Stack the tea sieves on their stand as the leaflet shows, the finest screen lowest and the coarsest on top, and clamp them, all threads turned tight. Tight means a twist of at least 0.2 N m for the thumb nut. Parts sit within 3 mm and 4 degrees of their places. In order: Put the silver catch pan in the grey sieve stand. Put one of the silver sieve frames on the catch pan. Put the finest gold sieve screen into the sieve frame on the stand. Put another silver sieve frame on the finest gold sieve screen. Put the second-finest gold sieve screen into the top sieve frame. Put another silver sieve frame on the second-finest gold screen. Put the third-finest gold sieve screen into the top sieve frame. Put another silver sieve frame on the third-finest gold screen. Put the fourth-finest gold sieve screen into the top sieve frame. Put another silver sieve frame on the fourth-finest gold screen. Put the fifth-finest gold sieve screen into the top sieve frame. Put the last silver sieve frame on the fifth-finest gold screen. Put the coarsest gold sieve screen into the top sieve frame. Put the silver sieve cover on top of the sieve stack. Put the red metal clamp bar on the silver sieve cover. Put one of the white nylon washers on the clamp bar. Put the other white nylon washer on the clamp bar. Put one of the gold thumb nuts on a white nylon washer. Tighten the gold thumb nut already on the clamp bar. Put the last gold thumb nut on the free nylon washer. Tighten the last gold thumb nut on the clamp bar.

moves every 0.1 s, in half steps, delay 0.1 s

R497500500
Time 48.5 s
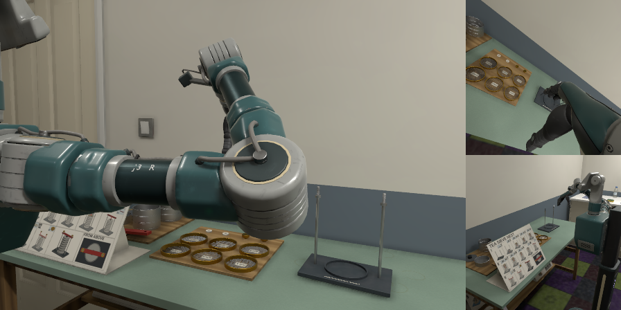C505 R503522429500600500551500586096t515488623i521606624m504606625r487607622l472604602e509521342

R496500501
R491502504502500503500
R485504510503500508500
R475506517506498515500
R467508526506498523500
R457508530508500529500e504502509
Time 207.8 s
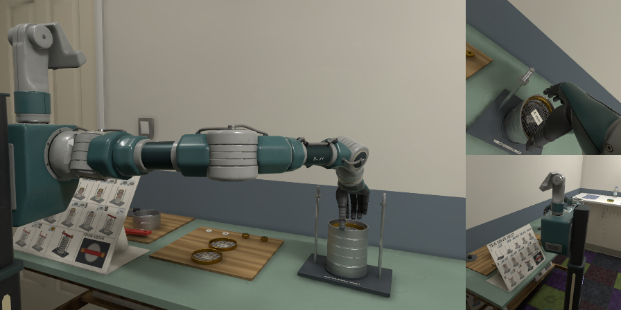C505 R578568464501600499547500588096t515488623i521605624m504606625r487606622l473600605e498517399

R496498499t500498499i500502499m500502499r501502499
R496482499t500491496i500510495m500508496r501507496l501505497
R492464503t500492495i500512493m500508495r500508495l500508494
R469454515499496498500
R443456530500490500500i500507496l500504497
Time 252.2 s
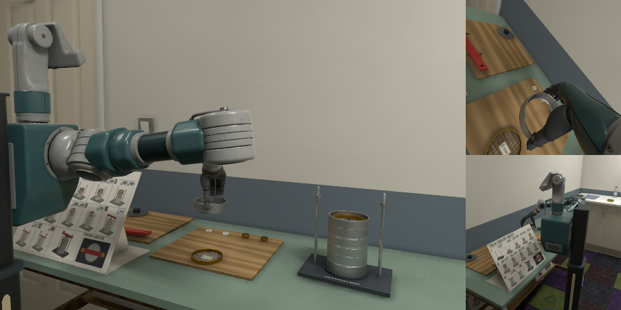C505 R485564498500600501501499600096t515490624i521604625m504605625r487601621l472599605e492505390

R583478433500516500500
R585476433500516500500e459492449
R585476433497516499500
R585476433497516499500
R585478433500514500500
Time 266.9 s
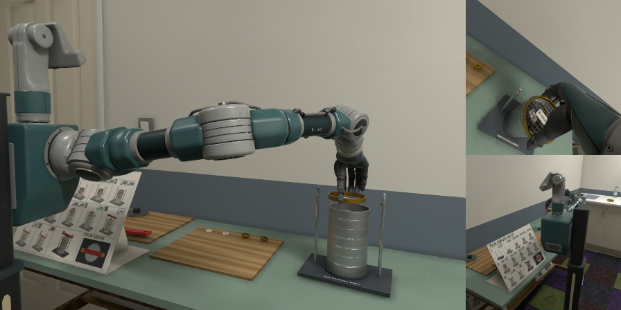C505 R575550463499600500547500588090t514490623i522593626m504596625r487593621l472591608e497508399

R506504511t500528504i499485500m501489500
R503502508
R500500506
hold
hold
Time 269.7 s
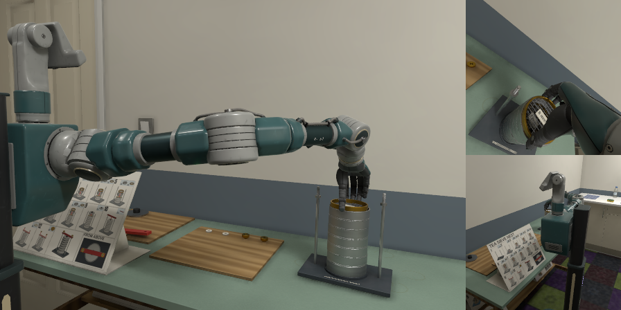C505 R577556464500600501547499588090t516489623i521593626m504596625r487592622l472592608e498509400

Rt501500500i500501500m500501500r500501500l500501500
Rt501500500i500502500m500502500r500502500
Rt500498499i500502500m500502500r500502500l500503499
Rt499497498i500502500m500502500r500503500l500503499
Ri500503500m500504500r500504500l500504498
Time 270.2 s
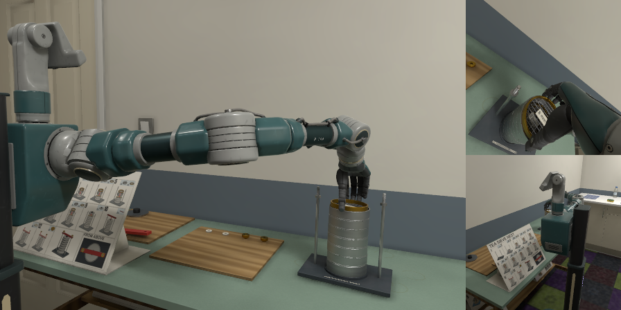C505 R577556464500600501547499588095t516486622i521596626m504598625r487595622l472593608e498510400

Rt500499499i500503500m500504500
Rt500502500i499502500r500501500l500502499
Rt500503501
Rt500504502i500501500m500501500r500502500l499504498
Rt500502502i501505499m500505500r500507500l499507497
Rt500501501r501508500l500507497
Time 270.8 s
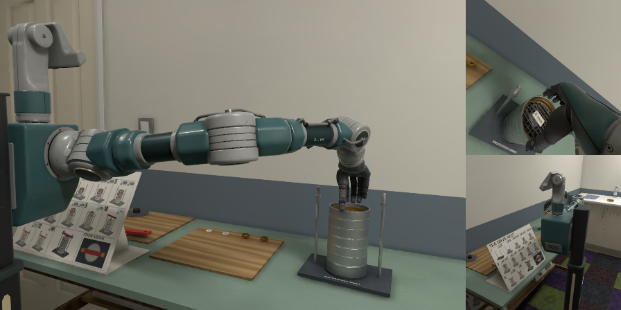C505 R577556464500600500547500588096t515487622i520600626m504602625r487598622l473594607e498510400

R498500501i500503499r501506500l500506497
hold
hold
hold
Re502520499
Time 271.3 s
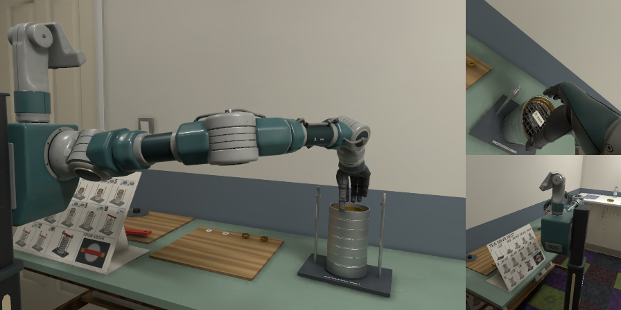C505 R577556464500600500547500588096t516488623i521603625m504607625r488607622l473600605e498510400

Re502528499
R498502501e499526498
Rt499501500e503522501
Re503522503
Re503524501
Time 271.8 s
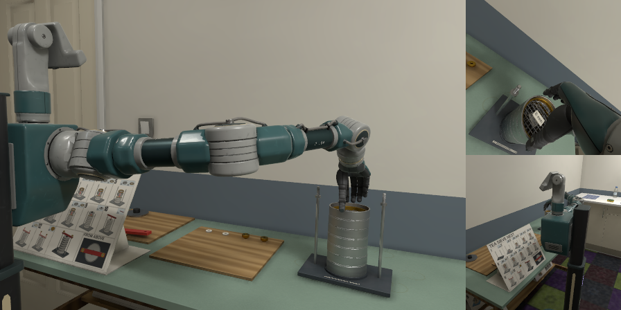C505 R577556464500600500547500588096t515488623i521603625m504607625r488607622l473600605e498516400

Re503524501
R497502499e503522501
Rt500501500e503528503
Re501526504
Rt501500500e501520504
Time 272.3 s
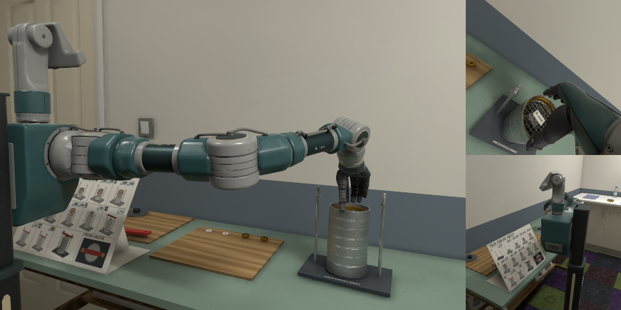C505 R577556464500600500547500588096t515488623i521603625m504607625r488607622l473600605e499521400

hold
Re502524506
Re502524506
Re502526506
R497502499
hold
hold
R496500501
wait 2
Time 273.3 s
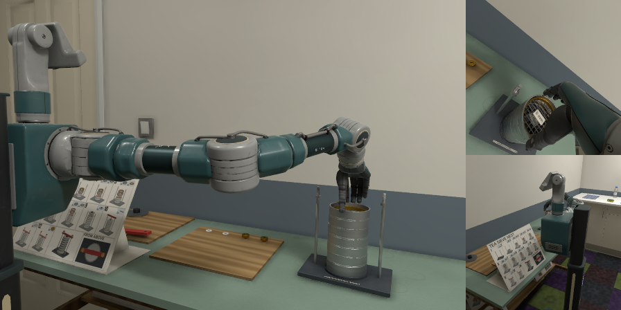C505 R577556465500600500547500588096t516488623i521603625m504607625r488607622l473600605e499521400

hold
R497498499
R498486501e501486502
R498470501l499504498e501468502
R498454501i500503499l499505497e501454502
R497446499t499499500e501452504
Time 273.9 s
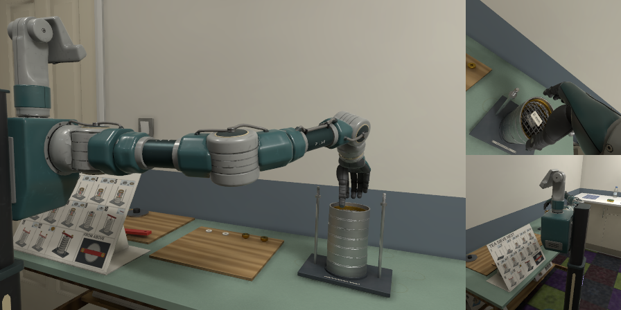C505 R577552465500600500547500588096t516488623i521603625m504607625r488607622l472602604e499518400

R497446499e501454504
R496452501e501456504
R498456501e501456502
R498464501e500456500
R498476501e499462498
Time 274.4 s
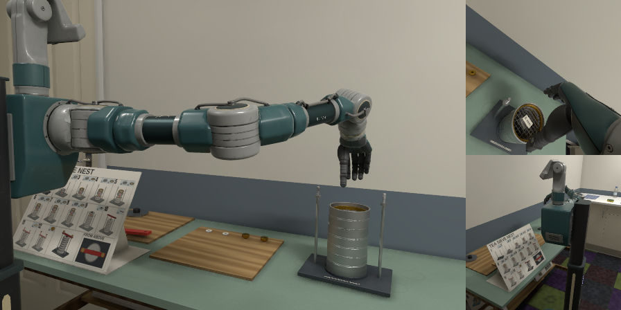C505 R577538464500600500547500588096t515487623i521606624m504607625r488607622l472602603e499505400

hold
hold
hold
hold
hold
R479504513t500498499i500502499m500502499r500503498l500505497
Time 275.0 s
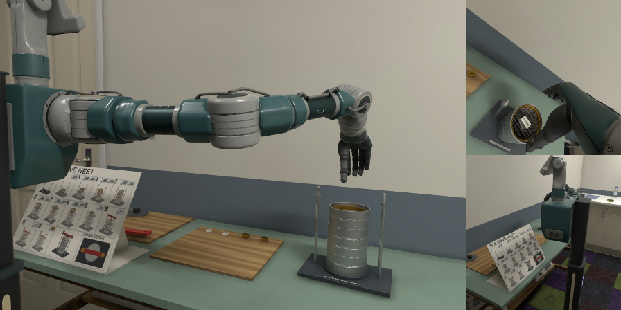C505 R577537464500600500547500588096t515487623i521606624m504607625r488607622l472602603e499501400

R459510527500496500500
R441516537500494500500r500502499l500503498
R432520547500494500500t500503501i500497501m500497501r500496501l500497502
R421522555500492500500t500509503i500492501m500491501r500490501l500492505
R413524562501490502500t500511503i500489501m500488501r500488501l500491505
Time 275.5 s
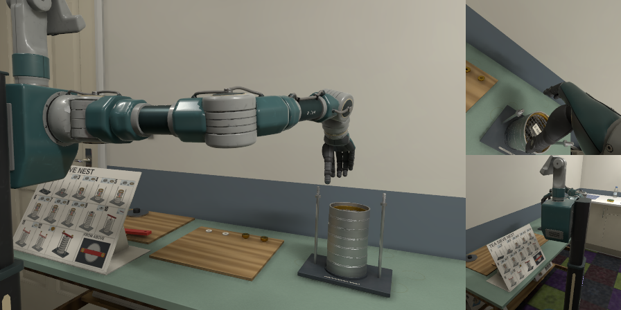C505 R565540473501600500543500590096t515487622i521602625m504607625r488607621l472604602e496500394

R410526563501490502500t500509501i500493499m500489500r500488500l500493503
R408528565500492500500t500509500i500496498m500488500r500487500l500492503
R408528564500492500500t500510500i500494499m500488500r500488500l500492503
R408526564501490502500t500511500i500489500m500488500r500487500l500490502e506504511
R408526564501490502500t500511500i500488500m500489500r500495500l500491501e508504516
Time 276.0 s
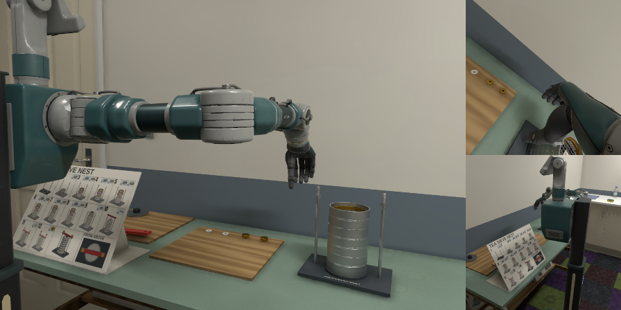C505 R541547490500600500536500593068t515504625i521588625m504586625r488586621l472590609e496499394

R408526565502490499500t500510500i500495500m500495500r500495500e512504523
R410528565500490500500t500498500m500499500r500496500l500495500e515504531
R410526565501490502500t500505500i500495500m500498500
R410528563500492500500t500501500i500498500
R408528564500492500500t500504500i500498500
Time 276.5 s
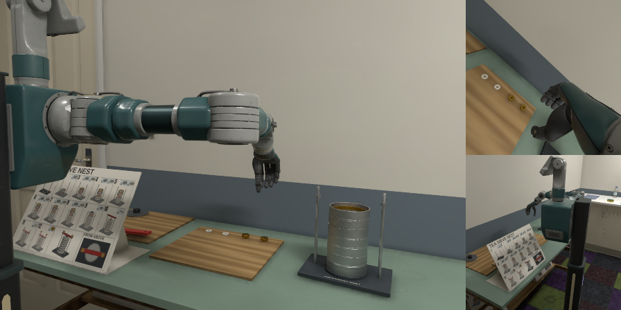C505 R518554507500600500527500596050t515513625i521577626m504578625r488578621l472580609e500500403

R408528564500490500500t500507499i500496500m500498500
R408526564500490500500t501516497i500491498m500495499
R408526564501490502500t500500499i500501500m500501500
R408526564501492502500t500495500m500502500
R409528561500492500500
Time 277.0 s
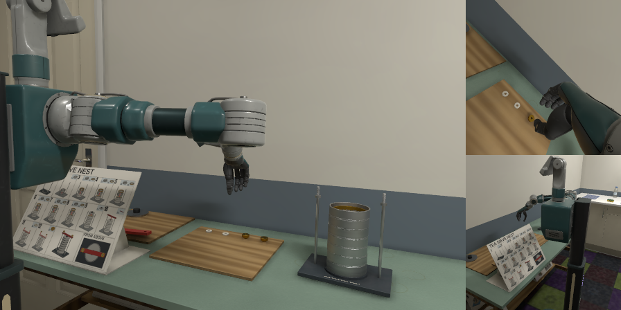C505 R494561524500600500519500598038t515522623i521574625m504576625r488578621l472579609e505503421

R409528561500490500500t500497501
R410528563500490500500
R410526563500492500500e496514594
R408526564500492500500e491514596
R410526563502490499500
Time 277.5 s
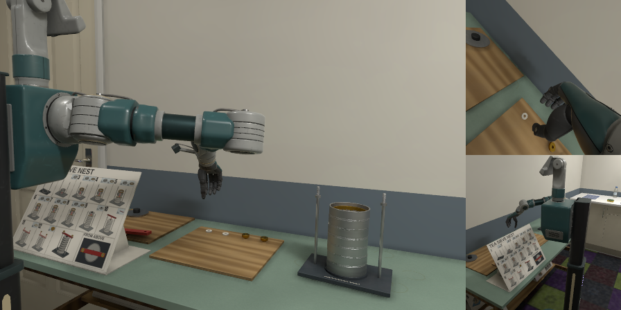C505 R471568541500600500512500599046t515517624i521577626m504577625r488578621l472579609e504508445

R409528561500490500500
R409528561500492500500
R409526561500492500500
R409526561502490499500
R410526563502490499500
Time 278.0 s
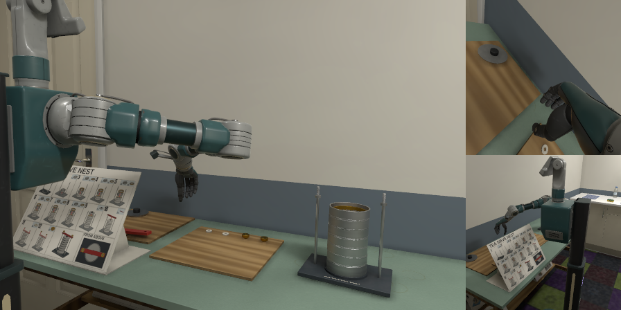C505 R449575556500600499504501600045t515517624i521577626m504577625r488578621l472579609e498514465

R410526563500492500500e446520584
R409528561500492500500e439516582
R409526561502490499500e437518575
R409528561503490501500e431522570
R409528561501492502500e424520568
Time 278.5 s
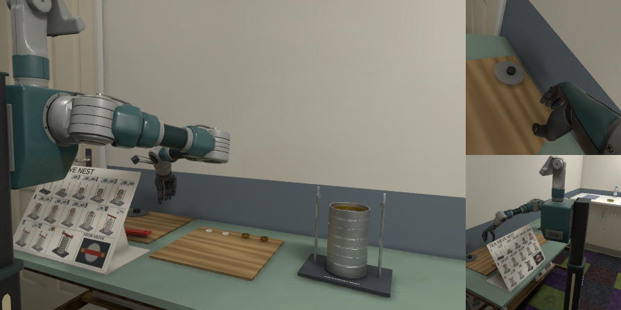C505 R423582575500600500494500600045t515517624i521577626m504577625r488578621l472579609e479521491

R409528561500492500500e418518564
R411526560502492499500e415518559
R418524556502492499500e416516550
R428522550502492499500e421514540
R440518542502494499500e430510530
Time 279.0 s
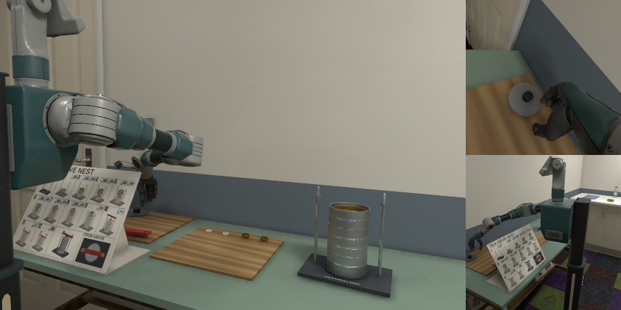C505 R401589591500600499487501599045t515517624i521577626m504577625r488578621l472579609e457525506

R453514531503496501500e445508523
R474508515
R491502505
R500500500
hold
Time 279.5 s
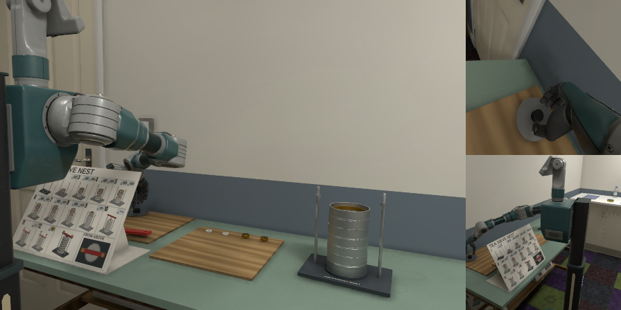C505 R393591596499600500484500599045t515517624i521577626m504577625r488578621l472579609e450526509

hold
hold
hold
R501500497
hold
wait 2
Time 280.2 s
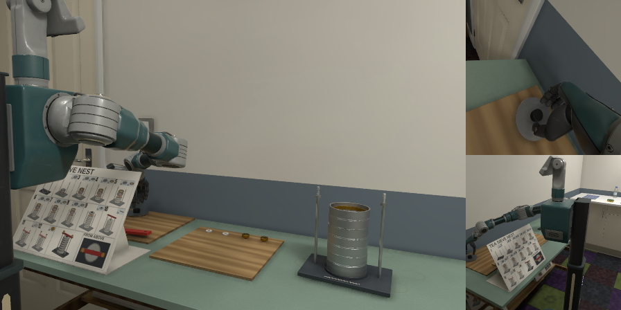C505 R393591596499600500484499599045t515517624i521577626m504577625r488578621l472579609e450526509

R503518501
R504536505t500503500i500497500m500498500r500497500l500497500
R503544503t500505500i500495500m500495500r500495500l500495500
R498536501t500505500i500495500r500495500l500495500
R499522498t500505500i500494500m500496500r500495500l500495500
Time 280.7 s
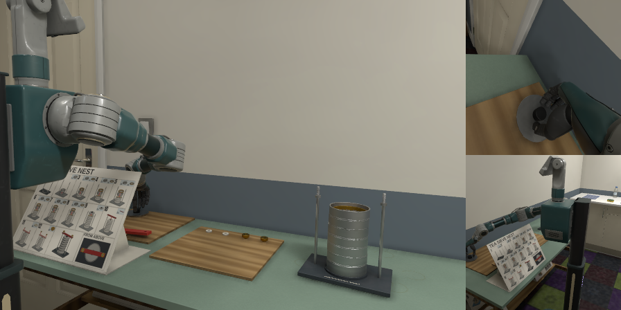C505 R394598597499600500484500599039t515520624i521573626m504574625r488574621l472576609e448529509

Rt500504500i500494500m500496500r500495500l500495500
R499506498t500504500i500494500m500496500r500495500l500495500
Rt500505500i500494500m500496500r500495500l500495500
Rt500506500i500499500m500496501r500495500l501495500
Rt500506499m500496500r500495500l501495500
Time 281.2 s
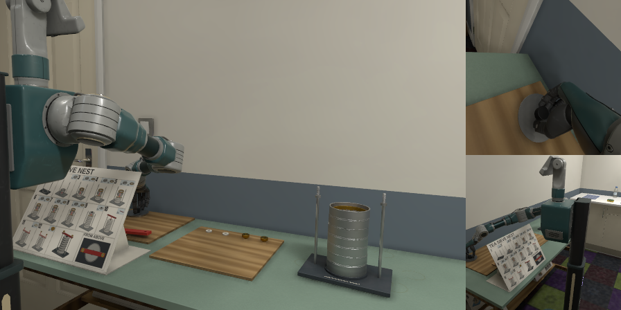C505 R394599597499600500484500599028t515524625i521566626m504567625r488565621l472567609e447530508

Rt500507500m500495500r500495500l500495500
Rm500500499r500495500l500495500
Rt500507499i500495499m500498499r500498500l500498500
Rt501517495i500489497m500494498
Rt502526490i500484495m501491497
Rt503527490i499484495m501491497
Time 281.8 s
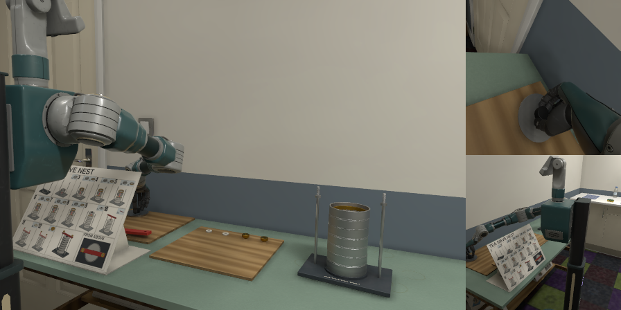C505 R394599597499600500484500599022t516529624i521565625m504566625r488560621l472561609e447531508

R501504497t502528490i499483495m501489497r500498500l500499500
R501492497
R503476497m500489496
R517456488500502500500t502524491i499485495m500490496
R536446477500504500500t502519493i499488496m501491496
R565454463500506500500t502520493i499487496e578470473
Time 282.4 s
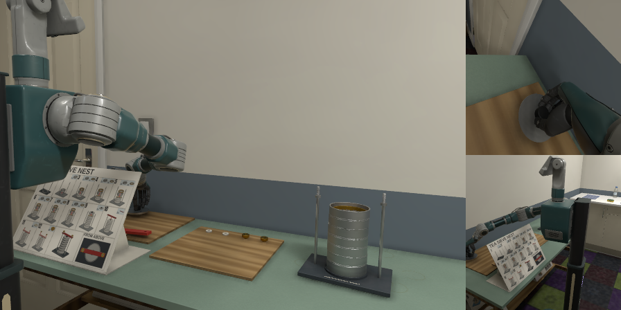C505 R396593596499600500485500599021t515529624i521565626m503566626r488558621l472560609e454527507

R586468449500508500500t502524492i499486496m501490497e590474461
R596474442499508498500t502527490i499485495m500490496e596476446
R596476442499508498500t502528490i499484495m500489496
R597476443498510501500
R597476443498510501500
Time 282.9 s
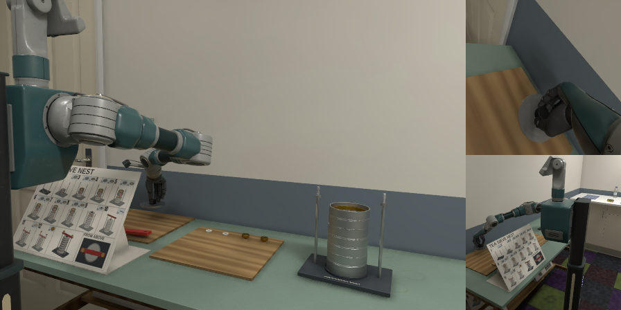C505 R420585583500600501492499600021t516529624i522564626m503566626r488558621l472560609e477522493

R596476442500510500500e571476429
R596474442500510500500
R597474443499510498500
R597476443497508499500
R595476444498508501500
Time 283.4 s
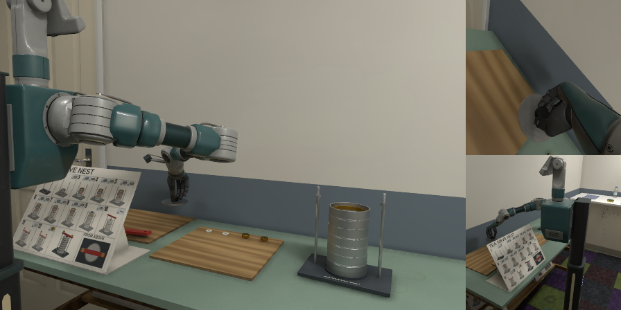C505 R446578568500600501502499600021t516529624i522564626m503566626r488558621l472560609e494516472

R594476442500510500500e542474418
R594476442499510498500e537474416
R597474443499510498500e530474416
R597476443500508500500e524478416
R596476442500508500500e518478418
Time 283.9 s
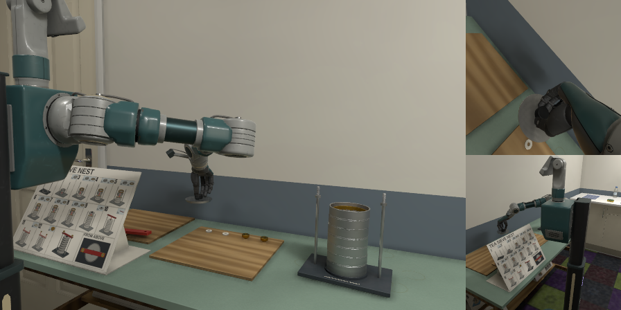C505 R472571553500600501511499599021t516529624i522564626m503566626r488558621l472560609e503510450

R594476442500510500500
R595474444500510500500
R595474444500510500500
R597474443499510498500
R597476443499510498500
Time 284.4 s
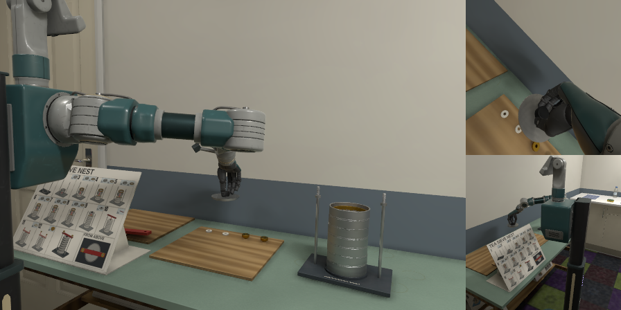C505 R495565539499600501518499598021t516529624i522564626m503566626r488558621l472560609e505506434

R597476443500510500500
R596474442500510500500
R594474442499510498500
R595474444499510498500
R597476443500510500500
